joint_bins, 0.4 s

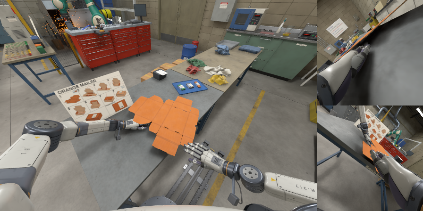R joints -31 81 -27 131 -50 -9 95, 307 -219 845, 23 25 -94, 65 68 34, 30, tips 55 104 74, 27 143 97, 4 153 102, -17 144 98, -40 123 85. L joints 67 33 -117 62 13 32 54, 580 116 756, 13 -37 -92, -30 87 -39, 30, tips 56 -104 74, 26 -143 97, 4 -153 102, -18 -145 97, -39 -121 88. Torso joints 744. Base. Head -2 45. Camera 132 -3 1458, 71 -3 -70, -4 -100 0

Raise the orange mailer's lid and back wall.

254 118 27 104 228 134 50 78 128 128 128 128 128 128 128 128 128 128 128 128 128 128 128 128 127 128 126 128 129 128 79 128 128 128 128 128 128 128 128 128 128 128 128 128 128 128 128 128 128 128 128 128
